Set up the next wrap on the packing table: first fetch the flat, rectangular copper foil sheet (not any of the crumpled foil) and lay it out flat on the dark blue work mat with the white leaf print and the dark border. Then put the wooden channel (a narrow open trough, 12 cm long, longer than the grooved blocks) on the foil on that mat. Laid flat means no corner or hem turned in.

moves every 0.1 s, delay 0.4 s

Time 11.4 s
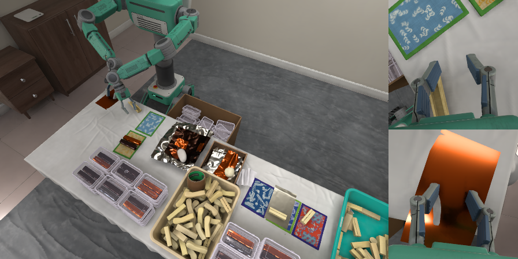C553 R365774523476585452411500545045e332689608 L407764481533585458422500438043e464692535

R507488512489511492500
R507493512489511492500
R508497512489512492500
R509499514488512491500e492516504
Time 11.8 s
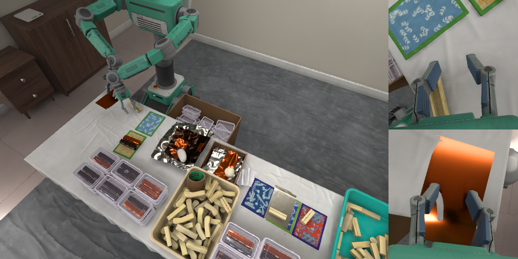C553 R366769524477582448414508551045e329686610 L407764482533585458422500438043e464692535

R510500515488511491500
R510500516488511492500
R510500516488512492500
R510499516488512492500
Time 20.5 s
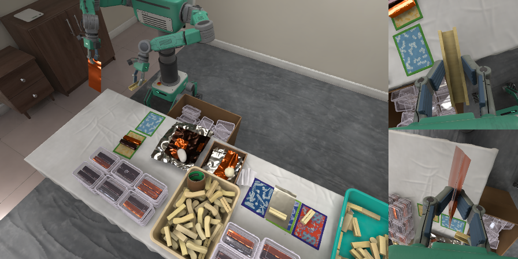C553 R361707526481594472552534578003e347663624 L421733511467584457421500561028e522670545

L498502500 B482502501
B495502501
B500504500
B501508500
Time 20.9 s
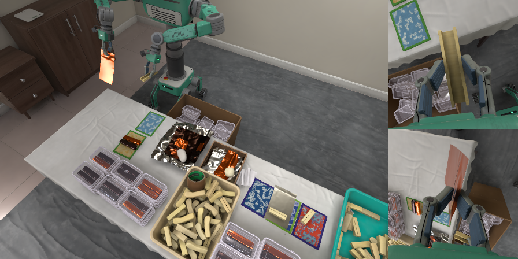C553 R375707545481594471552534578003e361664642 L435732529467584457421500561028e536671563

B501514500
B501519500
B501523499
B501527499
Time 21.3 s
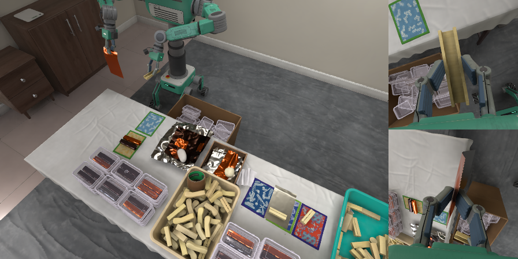C553 R377707548481594472552534578003e364664645 L438733532467584457421500561028e539671567

B500531500
B500535500
B501540500
B501544500
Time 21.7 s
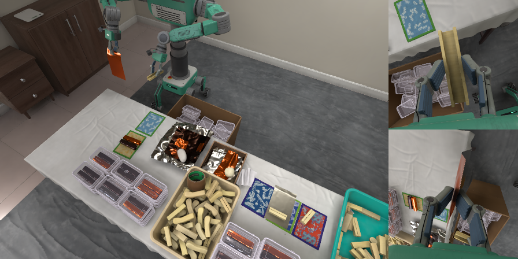C553 R384707544481594471552534578003e371664641 L444733529467584457421500561028e546671563

B501547500
B501551500
B501554499
B501557499
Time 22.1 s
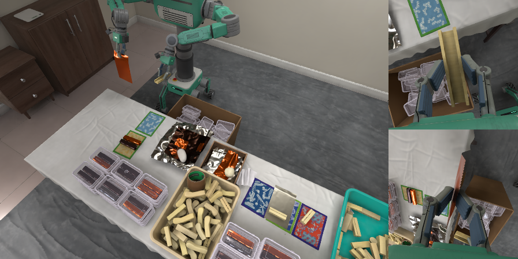C553 R397707537481594471552534578003e384664634 L458732521467584457421500561028e559671556

B501561500
B501563500
B501565500
B501568500
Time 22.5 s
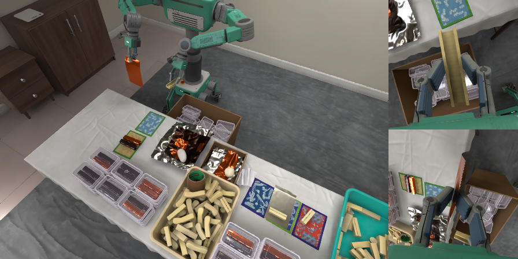C553 R416707526481594472552534578003e403664623 L477733510467584457421500561028e578671545

B501570499
B501571499
B501572500
B502574500
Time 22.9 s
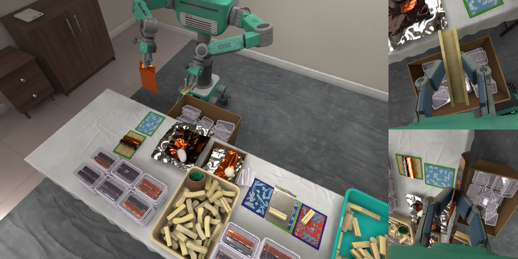C553 R440707512481594472552534578003e426664609 L500733497467584457421500561028e601671531

B502575500
B501575499
B501575499
B502575500
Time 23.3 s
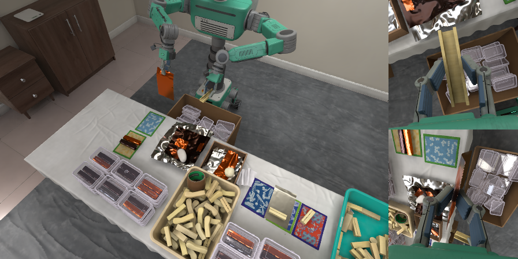C553 R467707497481594472552534578003e453664594 L527733481467584457421500561028e628671516

B502574500
B501574500
B501574500
B501573499
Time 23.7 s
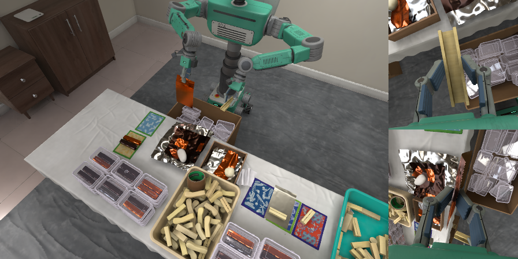C553 R495707481481594472553534578003e482664578 L555733465467584457421500561028e656671499

B501570499
B501568500
B501567500
B501565500
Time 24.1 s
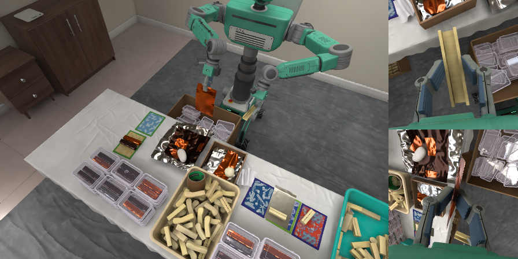C553 R523707465481594472552534578003e510664562 L583733449467584457421500561028e684671483

B501562500
B501559499
B501556499
B501553500
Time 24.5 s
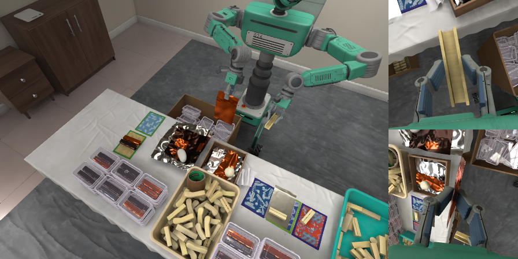C553 R549707450481594472553534578003e536664547 L609733434467584457421500562028e710671468

B501549500
B501545500
B501542500
B501538500
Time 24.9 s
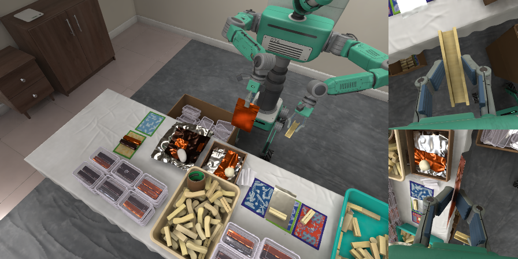C553 R572707437481594472553534578003e558664534 L632733421466584457421500562028e732671455

B501534500
B500530500
B500525500
B500521500
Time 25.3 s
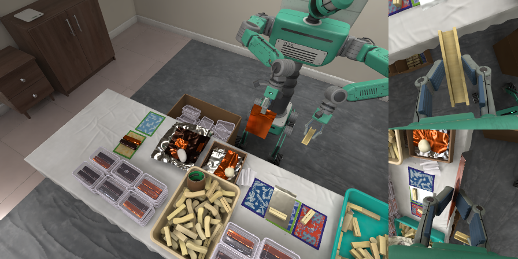C553 R589707426481594472553534578003e575664524 L649733410466584457421500562028e750670444

B501516500
B500512499
B500507500
B501503500
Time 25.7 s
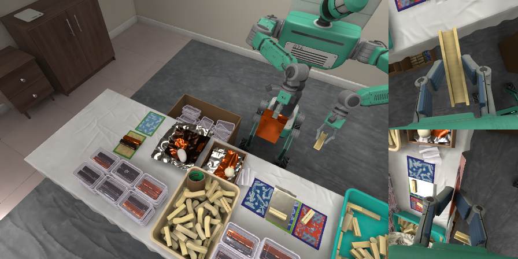C553 R601707420481594472553534578003e587664518 L661733404466584457421500562028e761670438

B506501500
B515501500
B525502500
B534504500
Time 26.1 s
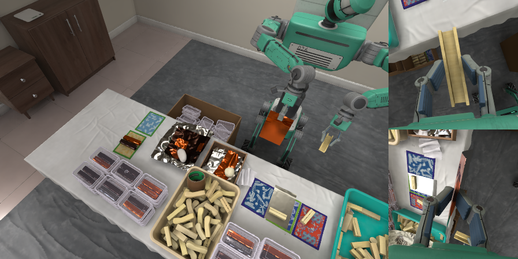C553 R605707417481594472553534578003e591664515 L666733401466584457421500562028e766670435

B542505500
B550506501
B557507501
B562507500
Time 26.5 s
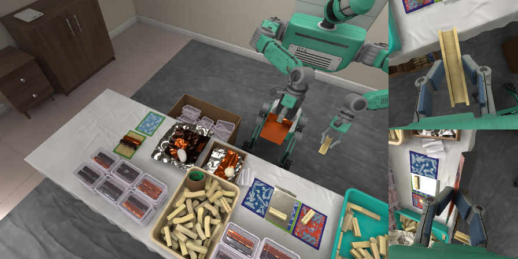C553 R602707412481594471553534578003e589664509 L663732396467584457421500562028e763670429

B566507500
B567507501
B568507501
B568507500
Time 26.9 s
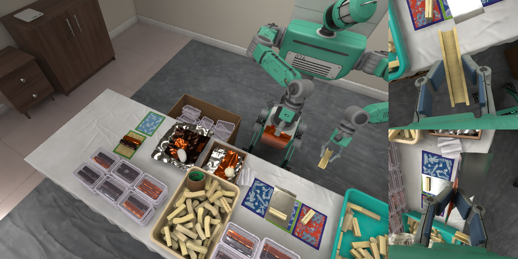C553 R595707392481594472553534578003e582664489 L656733376466584457421500562028e756671410

B565507500
B561507501
B556507501
B549506500
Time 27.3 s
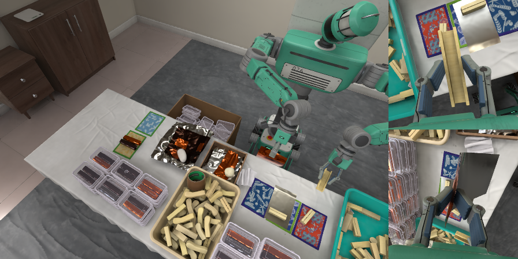C553 R584707365481594472553534578003e570664462 L644733349467584457421500562028e745671383

B542505500
B534504500
B524503500
B513501501
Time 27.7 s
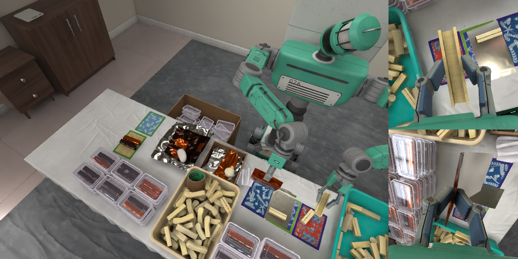C553 R574707340481594472552534578003e560664437 L634733324467584457421500561028e735671358

hold
hold
hold
hold
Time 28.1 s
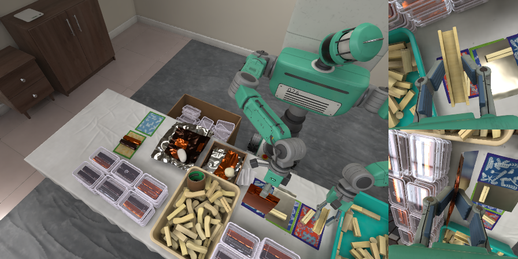C553 R568707325481594472552534578003e554663423 L628733309467584457421500561028e729670344

hold
hold
hold
hold
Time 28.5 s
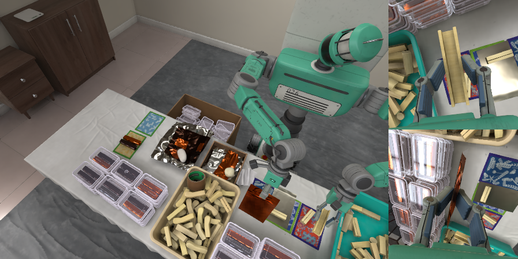C553 R567707325481594471552534578003e553663422 L628732309467584457421500561028e728670343

hold
hold
hold
hold
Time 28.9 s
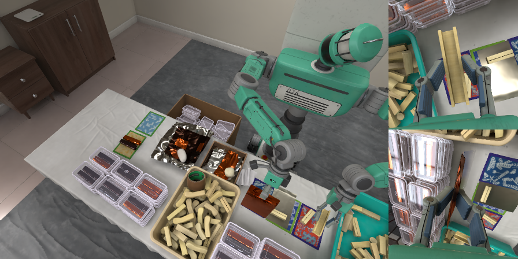C553 R568707325481594472552534578003e554664422 L628733309467584457421500561028e729671343

hold
hold
hold
hold
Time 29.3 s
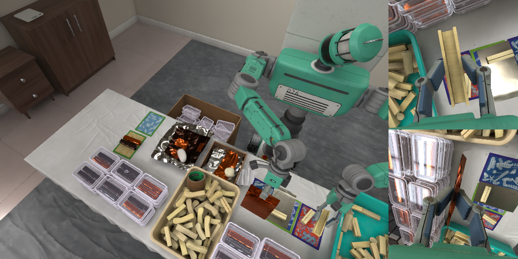C553 R568707324481594472552534578003e554664422 L628733309467584457421500561028e729671343

hold
hold
hold
R499506501
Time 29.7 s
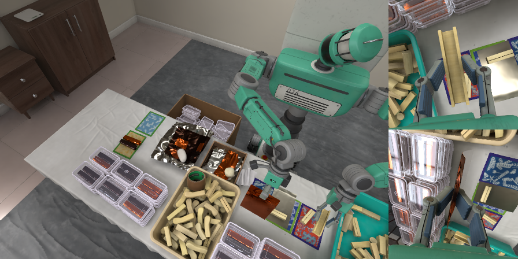C553 R568707324481594472552534578003e554664422 L628733309467584457421500561028e729671343

R498514499
R497526497
R496535495
R497542495e501526493
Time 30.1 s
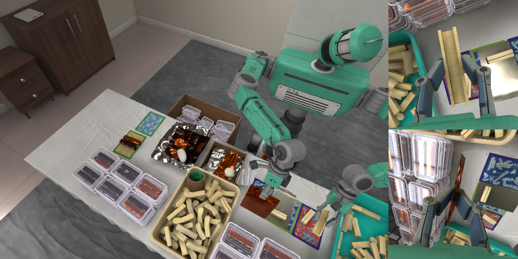C553 R568707324481594472552534578003e554664422 L628733309467584457421500561028e729671343

R498543498e499526494
R504536509501500499500e494517499
R510524520502500498500e488507504
R514515528502500498500e485502506
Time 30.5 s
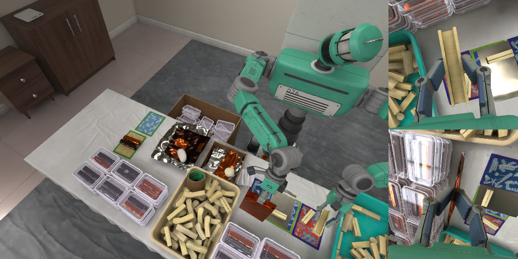C553 R566717323481594472552534578003e554668420 L628733309467584457421500561028e729671343

R516512530503500498500e486500508
R517514530502500499500e488500507
R518516530e489501506
R519519530500500500500e491502505
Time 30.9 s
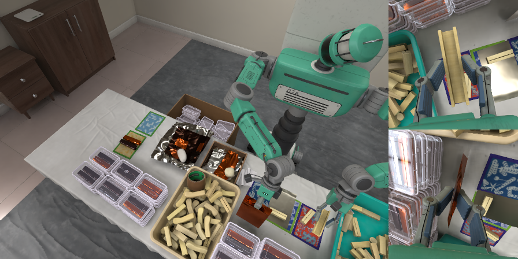C553 R568732325482595473553532579003e550675420 L628733309467584457421500561028e729671343

R518521528498500501500e493502504
R516524527494500504500e494503503
R516525525490500506500e497503501
R516527525488500508500e502503498
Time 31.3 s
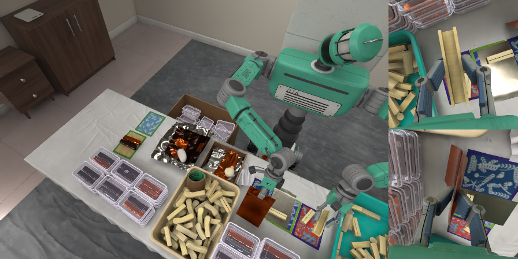C553 R576738338483595475553530579003e543674425 L628733309467584457421500561028e729671343

R515528524488500508500e506505495
R513527522487500509500e510507492
R511525519486500510500e514510489
R510523517485500510500e517515487
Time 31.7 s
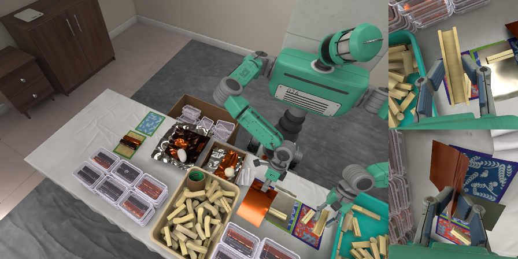C553 R583748349478592466551540576003e540674426 L628733309467584457421500561028e729671343

R510521515485500510500e517519487
R508519513485500510500
R507517512486501509500
R506515511487501508500
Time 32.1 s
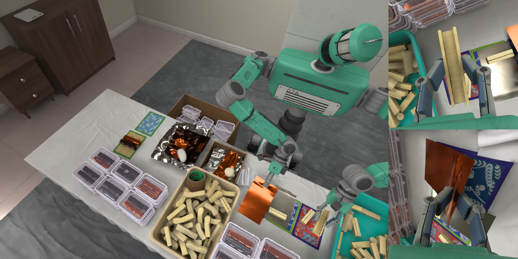C553 R589760358466579449544561566003e544676423 L628733309467584457421500561028e729671343

R505513509488500508500
R504509507491500506500
R502505505495500503500e514505495
R501503503498500501500
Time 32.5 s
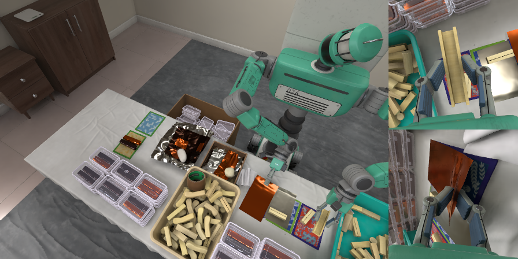C553 R593768363456561434534579550003e552684418 L628733309467584457421500561028e729671343

hold
hold
hold
hold
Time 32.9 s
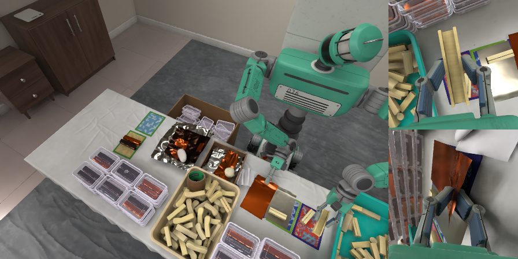C553 R595772366451548427527588539003e560689414 L628733309467584457421500561028e729671343

R499500501500500500510
hold
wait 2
R500501502
R502501505
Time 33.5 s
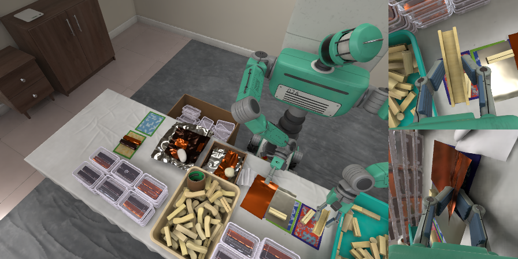C553 R595772366451547427527588539003e560689414 L628733309467584457421500561028e728671343

R505501509
R509500516
R512499521 L500500502
R509495524499500501500e510496497 L499502507
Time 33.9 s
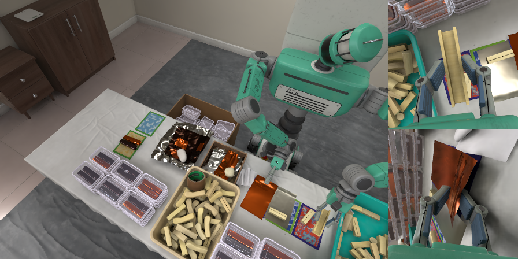C553 R595772366451547427526588539013e560689414 L628733309467584457421500561028e728671343

R503489525e511485498 L498504513
R494479527498500501500e505476501 L495508525500501500500
R488472528498500502500e505466503 L493511535501502499500
R486472526498501502500e503467504 L492513539501502499500
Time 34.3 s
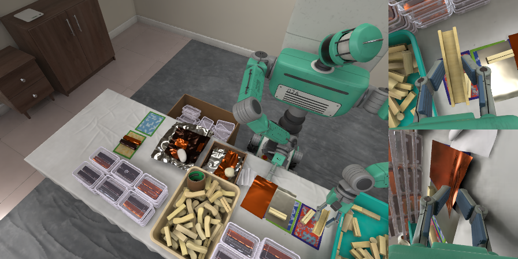C553 R599772372451547427527588539013e563689413 L628733309467584457421500561028e729671343

R488477522498501502500e504471504 L493513538
R491484515e506478504 L495510529501501500500
R494490509e506483503 L497506518
R497495505e503491502 L499503508500501500500
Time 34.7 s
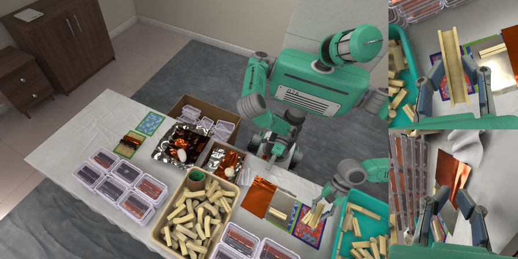C553 R597763383451545425525590537013e566679414 L626736318466584458422500562028e727671343

R499499502 L499501503
hold
hold
hold
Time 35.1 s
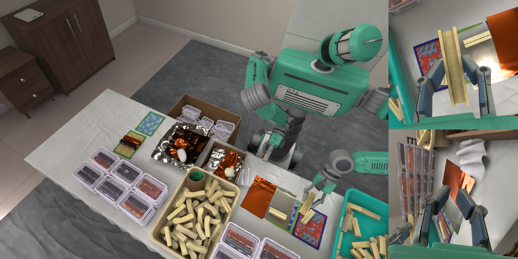C553 R593755390450542425523591536013e568669415 L624740330466585459423500563028e723671342

R500501501499500500500
hold
L500501501
hold
hold
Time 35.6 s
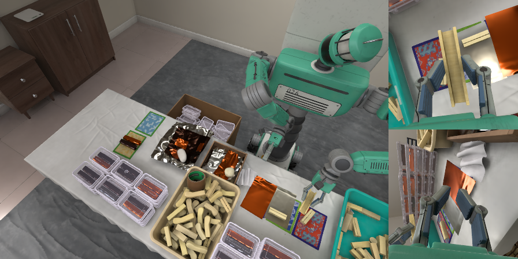C553 R593755390449542425523591536013e568668415 L624740331466585459423500564028e723672342

L499500501
hold
L497501503
L493503505
L485505509500499499500
L475508514
L466511518500498499500
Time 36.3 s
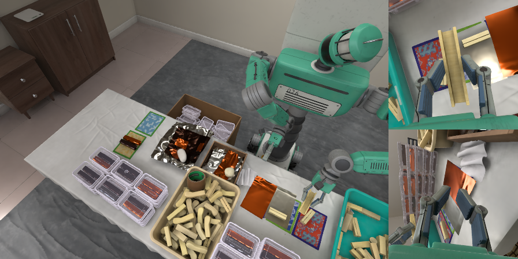C553 R593755390449542425523591535013e568669415 L624740331466585459423500564028e723672342

L459514522501497500500
L455516524501498500500
L454516524500498499500
L457518522500498499500
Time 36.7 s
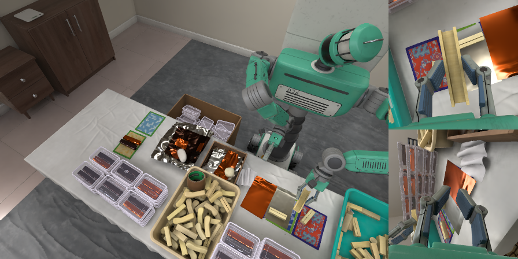C553 R593755390449542425523591535013e568669415 L618742334467585459423500563028e715672342

L462522519501498500500
L471528513501497500500
L480534506501497500500
L487533501
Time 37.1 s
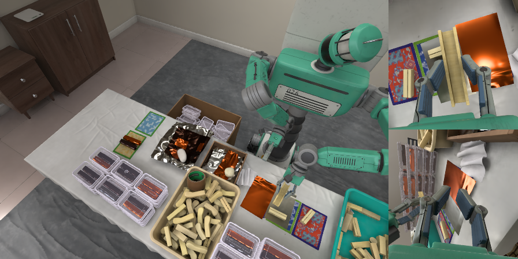C553 R593755390449542425523591535013e568669415 L599749343470586459420501560028e692675345

L493526500501499500500
L497518500
L499514501
L500512500
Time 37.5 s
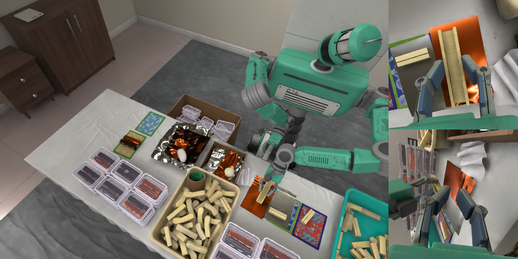C553 R593755391450542425523591535013e568669415 L585761349473587459418501557028e676683350

L501511500e499511500
L501508501e500510499
hold
hold
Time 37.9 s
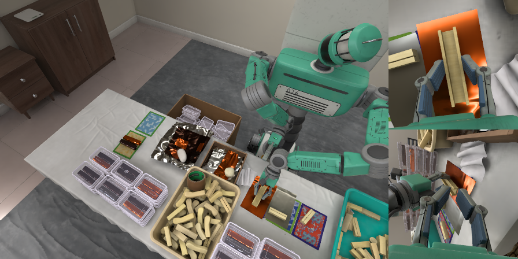C553 R593755391450542425523591535013e568669415 L583769349473588460417500556028e673689351

hold
hold
L501501500
hold
